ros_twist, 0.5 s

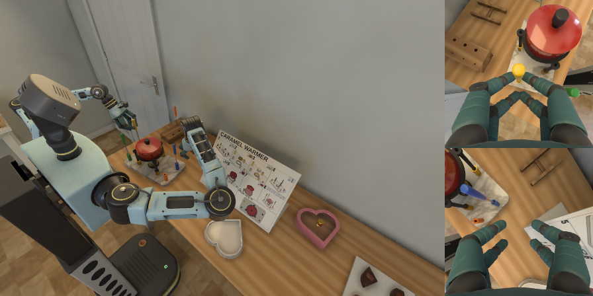R 443 -139 201, 21 25 -94, 79 -61 1, 38, tips 19 -27 131, 19 27 131, -19 27 131, -19 -27 131. L 389 255 192, 21 -49 -85, -92 -38 -1, 8, tips 18 11 131, 19 -12 130, -19 -4 130, -19 7 130. Base. Camera -31 -649 874, 59 43 -68, 61 -79 4

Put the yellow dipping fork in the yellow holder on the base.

right_twist: {linear: {x: 0.000, y: 0.000, z: 0.000}, angular: {x: 0.00, y: 0.00, z: 0.00}}
right_gripper: {position: 0.038}
right_thumb: {thumb_x: 0.000, thumb_y: 0.000, thumb_z: 0.000}
right_index: {index_x: 0.000, index_y: 0.000, index_z: 0.000}
right_middle: {middle_x: 0.000, middle_y: 0.000, middle_z: 0.000}
right_ring: {ring_x: 0.000, ring_y: 0.000, ring_z: 0.000}
left_twist: {linear: {x: 0.002, y: 0.001, z: -0.024}, angular: {x: 0.00, y: 0.00, z: 0.00}}
left_gripper: {position: 0.000}
left_thumb: {thumb_x: 0.000, thumb_y: 0.000, thumb_z: 0.000}
left_index: {index_x: 0.000, index_y: 0.000, index_z: 0.000}
left_middle: {middle_x: 0.000, middle_y: 0.000, middle_z: 0.000}
left_ring: {ring_x: 0.000, ring_y: 0.000, ring_z: 0.000}
cmd_vel: {linear: {x: 0.000, y: 0.000}, angular: {z: 0.000}}
